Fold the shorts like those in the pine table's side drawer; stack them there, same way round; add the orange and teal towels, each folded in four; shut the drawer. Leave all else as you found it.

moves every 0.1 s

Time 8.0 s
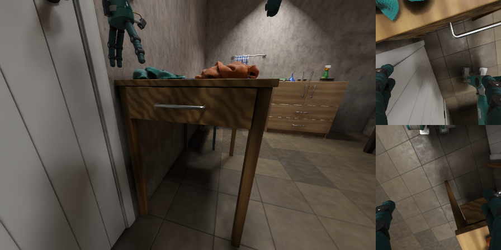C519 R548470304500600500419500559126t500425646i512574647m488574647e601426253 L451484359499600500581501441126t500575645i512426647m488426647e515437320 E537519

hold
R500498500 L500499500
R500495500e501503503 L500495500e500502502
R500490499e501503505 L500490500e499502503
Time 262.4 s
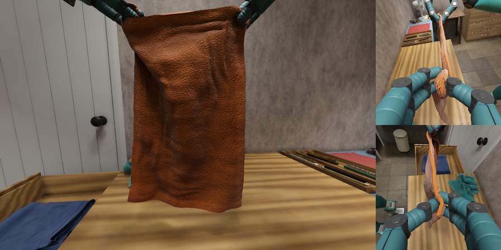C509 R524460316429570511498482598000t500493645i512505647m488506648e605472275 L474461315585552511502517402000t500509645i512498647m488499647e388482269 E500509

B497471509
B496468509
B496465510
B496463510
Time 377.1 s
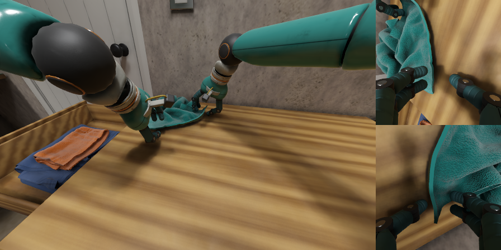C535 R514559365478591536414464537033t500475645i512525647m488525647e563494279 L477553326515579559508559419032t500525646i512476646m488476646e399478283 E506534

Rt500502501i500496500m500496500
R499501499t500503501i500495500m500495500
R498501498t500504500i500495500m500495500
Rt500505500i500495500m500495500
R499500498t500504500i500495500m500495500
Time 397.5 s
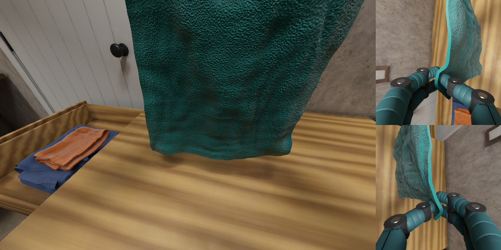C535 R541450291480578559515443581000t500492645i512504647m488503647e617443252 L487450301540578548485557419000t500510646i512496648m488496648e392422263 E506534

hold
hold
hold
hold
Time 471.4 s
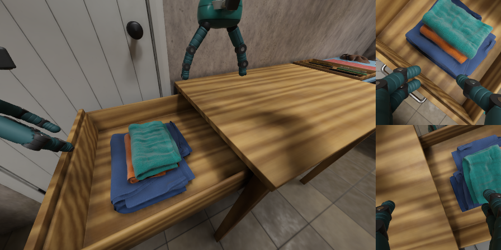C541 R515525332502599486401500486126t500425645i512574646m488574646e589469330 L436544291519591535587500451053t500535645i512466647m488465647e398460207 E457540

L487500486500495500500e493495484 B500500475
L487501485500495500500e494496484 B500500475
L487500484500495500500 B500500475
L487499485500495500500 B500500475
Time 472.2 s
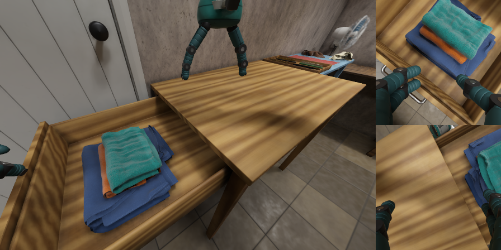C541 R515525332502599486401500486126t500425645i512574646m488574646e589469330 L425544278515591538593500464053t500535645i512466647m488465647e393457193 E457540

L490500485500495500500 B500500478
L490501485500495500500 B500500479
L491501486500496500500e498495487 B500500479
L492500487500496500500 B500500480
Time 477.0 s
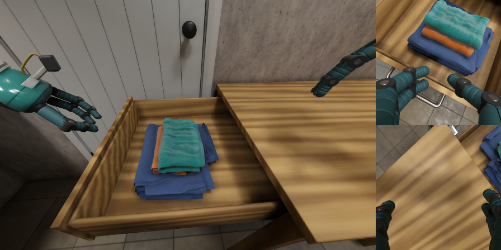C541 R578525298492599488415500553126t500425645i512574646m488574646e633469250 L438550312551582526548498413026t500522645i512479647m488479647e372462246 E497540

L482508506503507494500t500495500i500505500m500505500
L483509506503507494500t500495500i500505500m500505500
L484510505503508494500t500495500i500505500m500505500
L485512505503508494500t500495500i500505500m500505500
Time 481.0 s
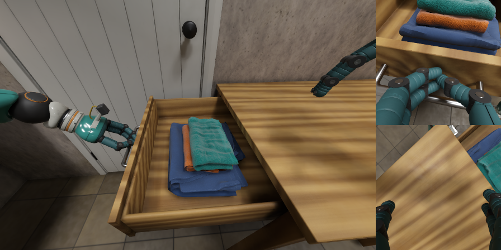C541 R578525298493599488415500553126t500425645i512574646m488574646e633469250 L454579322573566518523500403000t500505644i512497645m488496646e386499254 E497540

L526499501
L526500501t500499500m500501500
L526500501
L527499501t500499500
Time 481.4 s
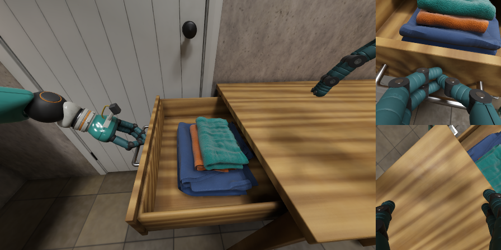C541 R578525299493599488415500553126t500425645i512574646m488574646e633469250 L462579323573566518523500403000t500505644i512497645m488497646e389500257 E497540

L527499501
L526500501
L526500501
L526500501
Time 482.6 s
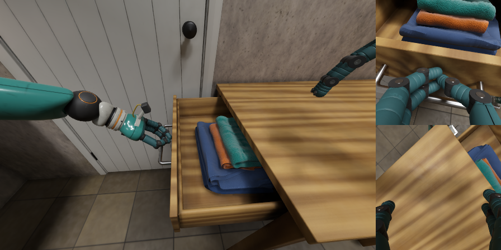C541 R578525298493599488415500553126t500425645i512574646m488574646e633469250 L482579324573566517523500403000t500505644i512497644m488497646e399500265 E497540

Li500498502
hold
Lt500500499
L507500499
L510500500
L513500500t500499500
L518500500t500499500
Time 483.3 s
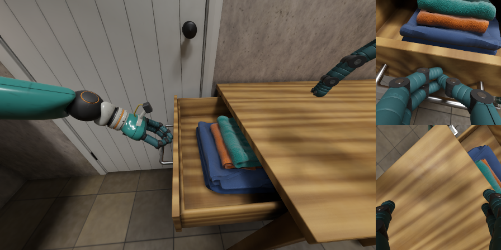C541 R578525298493599488415500553126t500425645i512574646m488574646e633469250 L483579325573566518523500403000t500506644i512498644m488497646e400501265 E497540

L520500500
L522500500
L522500501
L522500500
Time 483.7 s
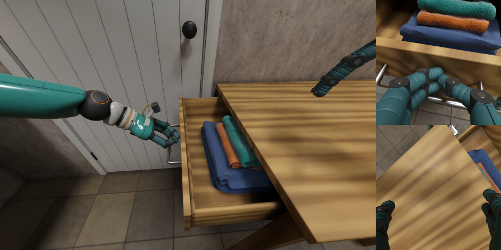C541 R578525298493599488415500553126t500425645i512574646m488574646e633469250 L489579325573566517523500403000t500506644i512498644m488497646e404501268 E497540

L521500500i500497502
L519500500
L516500500
L511500500
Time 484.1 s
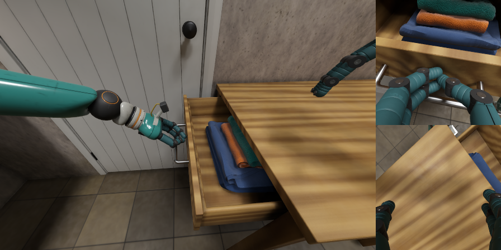C541 R578525298493599488415500553126t500425645i512574646m488574646e633469250 L494579326573566517523500403000t500506644i512498645m488497646e407501270 E497540

hold
hold
L510500500
L514500500
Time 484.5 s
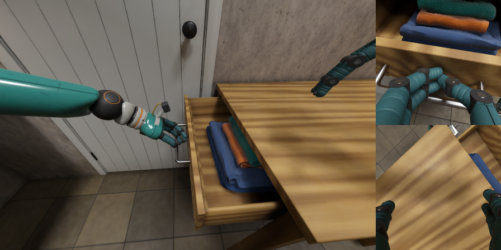C541 R578525299493599488415500553126t500425645i512574646m488574646e633469250 L495579326573566517523500403000t500506644i512498644m488497646e408501270 E497540

L519500500
L522500500
L524500501e517497509
L524500501
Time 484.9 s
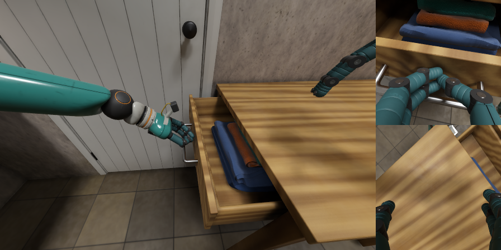C541 R578525298493599488415500553126t500425645i512574646m488574646e633469250 L502579326573566517523500403000t500506644i512498644m488497646e412501272 E497540

L523500501
L523500501
L524500501
L524500501i500496502
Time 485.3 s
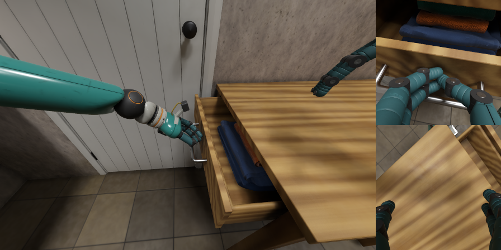C541 R578525299493599488415500553126t500425645i512574646m488574646e633469250 L509579327573566517523500403000t500506644i512498644m488497646e418501274 E497540

L524500501
L524500501
L524499501t500500499
L523499501
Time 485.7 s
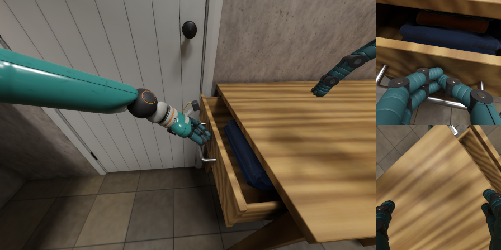C541 R578525299493599488415500553126t500425645i512574646m488574646e633469250 L516579328573566517523500403000t500506643i512498644m488497646e424501276 E497540

L524500501
L524500501t500499500
L524499500500500500500
L523499500
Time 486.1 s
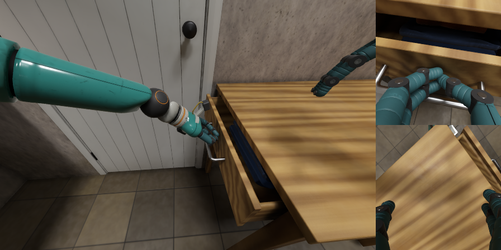C541 R578525299493599488415500553126t500425645i512574646m488574646e633469250 L523579328573566517523500403000t500506643i512498644m488497646e430501277 E497540

L521499501
L519499501
L517499501
L517499500
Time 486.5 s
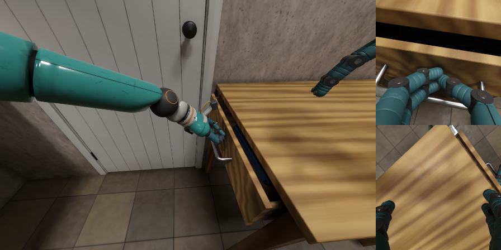C541 R578525299493599488415500553126t500425645i512574646m488574646e633469250 L528579329573566517523500403000t500506644i512498643m488497646e436502278 E497540

L515499500
L514500500
hold
L508499500
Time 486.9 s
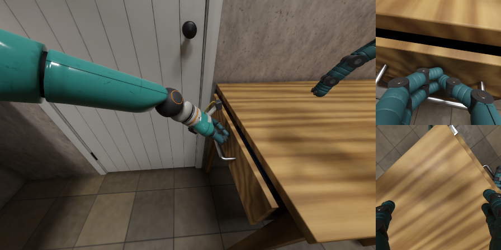C541 R578525299493599488415500553126t500425645i512574646m488574646e633469250 L531579329573566517523500403000t500506644i512498643m488497646e438502278 E497540

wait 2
L507499500
L509499500t500499500
L511499500t500499500i500495503e510498501
L512499500t500500499e511498501
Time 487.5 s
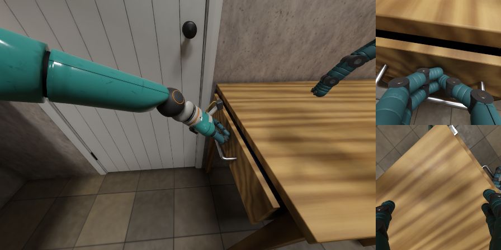C541 R578525298493599488415500553126t500425645i512574646m488574646e633469250 L532579329573566517523500403000t500506644i512499643m488497646e440502278 E497540

L511499500t500500499
L511500500
L511500500
L511499500
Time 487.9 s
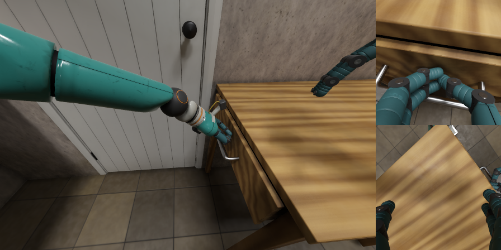C541 R578525299493599488415500553126t500425645i512574646m488574646e633469250 L534579329573566517523500403000t500507643i512499643m488497646e442502278 E497540

L510499500
L511499500
L511499500
L511499500
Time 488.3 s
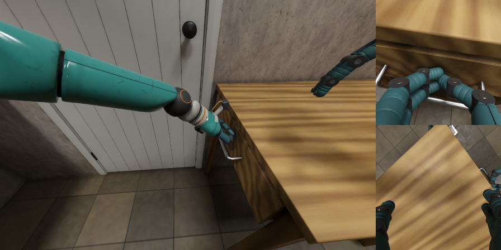C541 R578525298493599488415500553126t500425645i512574646m488574646e633469250 L536579329573566517523500403000t500507643i512499643m488497646e444502278 E497540

L511499500
L511499500
L511499500
L512499499t500499500
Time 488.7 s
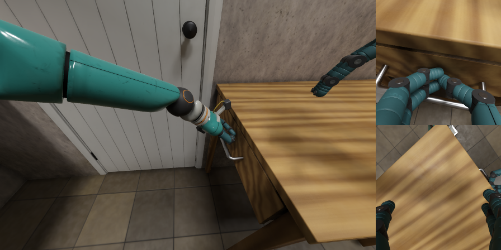C541 R578525299493599488415500553126t500425645i512574646m488574646e633469250 L537579330573566517523500403000t500507643i512500642m488497646e446503278 E497540

L501500500500500500500
L501499499
L502500500
hold
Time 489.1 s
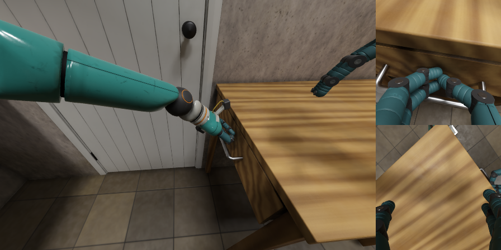C541 R578525299492599488415500553126t500425645i512574646m488574646e633469250 L536579330573566518523500403000t500507643i512498644m488497646e445502278 E497540

hold
hold
L498497498
L492495497t500509504i500487505m500491503
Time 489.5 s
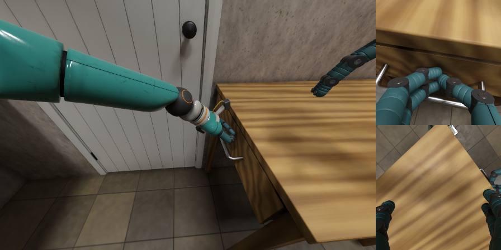C541 R578525298493599488415500553126t500425645i512574646m488574646e633469250 L536578329573566517523500403000t500507643i512496645m488497646e444502278 E497540

L484492498t500538509i500460509m500471507
L479490498t500561504i500447505m500438503
L478488496t500557497i500446498m500447500
L479489493i500463492m500459493
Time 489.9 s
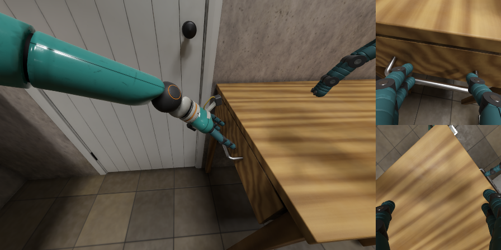C541 R578525298492599488415500553126t500425645i512574646m488574646e633469250 L528575328573566518523500403100t500562651i512444653m488446653e434497280 E497540

L481488491499499502500t500515495m500480494
L481488489499497503500
L482487488499497503500
L482489487498498503500t500500499
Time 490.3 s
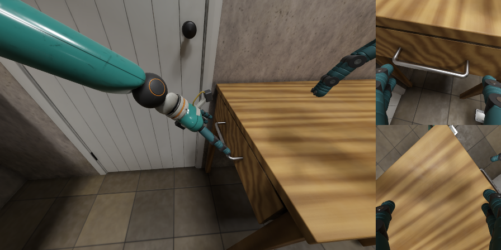C541 R578525298492599488415500553126t500425645i512574646m488574646e633469250 L520569323570568519526500404126t500576646i512425647m488427647e427483283 E497540

L482488487498498503500i500501500
L481488487499498503500t500499500
L482488487499498503500
L482488487499497503500
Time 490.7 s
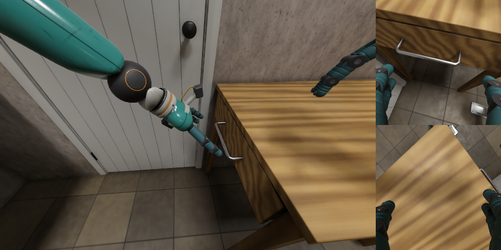C541 R578525298492599488415500553126t500425645i512574646m488574646e633469250 L512564318567572520530500404126t500575645i512426647m488427647e426467285 E497540

L482488487499497503500
L482488487499498503500
L482488487498498503500e496475497
L482488488498498503500
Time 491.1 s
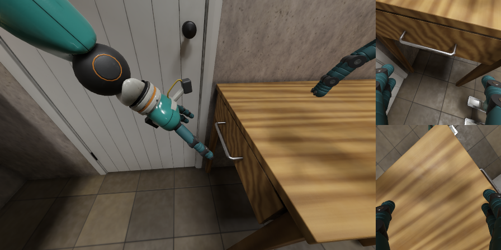C541 R578525298492599488415500553126t500425645i512574646m488574646e633469250 L504559312563575522533499406126t500575646i512426647m488427647e427453285 E497540

L482488487499498503500
L482488487499498503500
L483488487499497502500
L483488487499497502500
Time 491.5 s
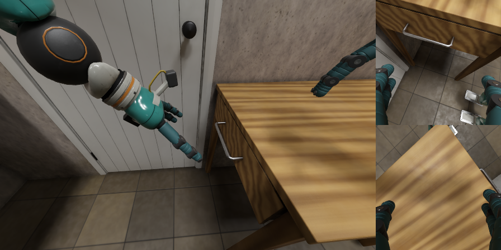C541 R578525298492599488415500553126t500425645i512574646m488574646e633469250 L497554307559577523537499407126t500575646i512426647m488427647e427443283 E497540

L482488487499498503500
L482487487499498503500
L483488487499498503500
L483488488499498503500
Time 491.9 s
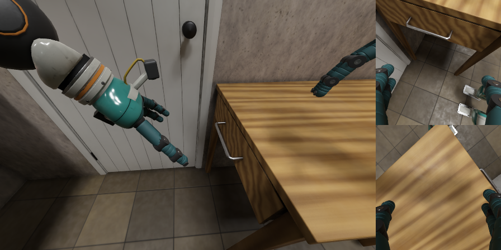C541 R578525298492599488415500553126t500425645i512574646m488574646e633469250 L489548301555580524540500408126t500575646i512426647m488427647e426433280 E497540

L486491490499498502500
L490493493499498502500
L495497497
L499499499
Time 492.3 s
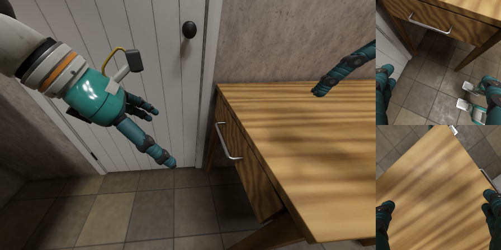C541 R578525298492599488415500553126t500425645i512574646m488574646e633469250 L484545298552582524542500409126t500575646i512426647m488427647e425428277 E497540

hold
hold
hold
hold
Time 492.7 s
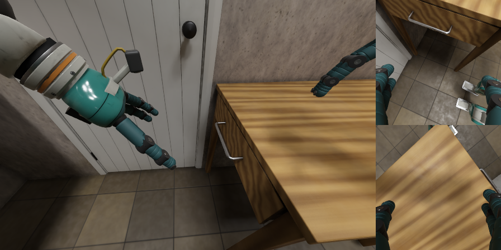C541 R578525298492599488415500553126t500425645i512574646m488574646e633469250 L484546298552582524542500409126t500575646i512426647m488427647e426428277 E497540

hold
hold
hold
hold
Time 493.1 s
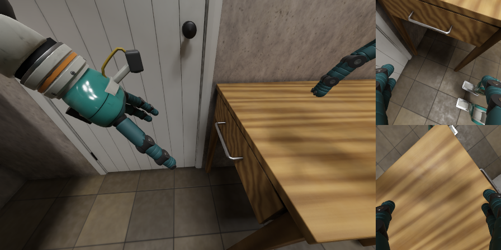C541 R578525298492599488415500553126t500425645i512574646m488574646e633469250 L484546298552582524542500409126t500575646i512426647m488427647e426428277 E497540

done
